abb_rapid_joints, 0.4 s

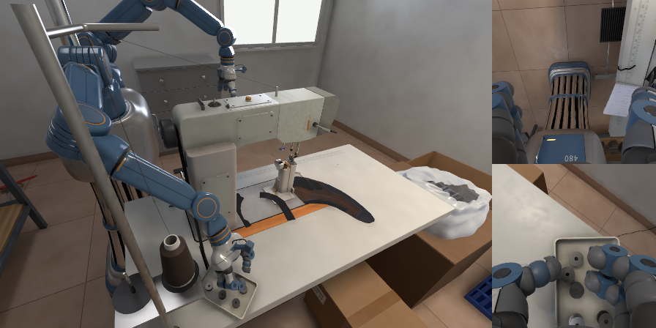R joints -84 -77 -125 71 52 -32 -26, 294 -747 61, 26 -51 -82, -83 -55 8, 23, tips 0 -24 108, 15 22 109, -15 22 109. L joints -32 58 -9 75 -12 58 124, 523 -69 327, 0 0 -100, 0 -100 0, 115, tips 0 72 116, 15 -71 117, -15 -71 117. Torso joints 313. Camera 164 -1032 641, 35 74 -57, 91 -42 2
T_ROB_R: MoveAbsJ [-84.2,-77.3,-124.9,71.1,52.2,-31.8,-25.6], vmax, fine, tool0;
T_ROB_R: g_MoveTo 23.0;
T_ROB_R: Set_thumb [0.0,-23.6,107.9];
T_ROB_R: Set_index [15.3,21.7,108.9];
T_ROB_R: Set_middle [-15.1,22.2,109.5];
T_ROB_L: MoveAbsJ [-32.3,57.7,-9.5,74.5,-11.6,57.9,123.6], vmax, fine, tool0;
T_ROB_L: g_MoveTo 114.6;
T_ROB_L: Set_thumb [0.0,72.0,115.6];
T_ROB_L: Set_index [15.2,-70.7,117.3];
T_ROB_L: Set_middle [-15.2,-70.7,117.3];
Set_torso [312.6];

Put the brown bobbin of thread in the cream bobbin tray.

T_ROB_R: MoveAbsJ [-82.1,-66.0,-123.6,79.0,67.5,-34.5,-37.4], vmax, fine, tool0;
T_ROB_R: g_MoveTo 25.5;
T_ROB_R: Set_thumb [0.0,-24.7,107.9];
T_ROB_R: Set_index [15.3,23.7,109.9];
T_ROB_R: Set_middle [-15.1,22.3,109.6];
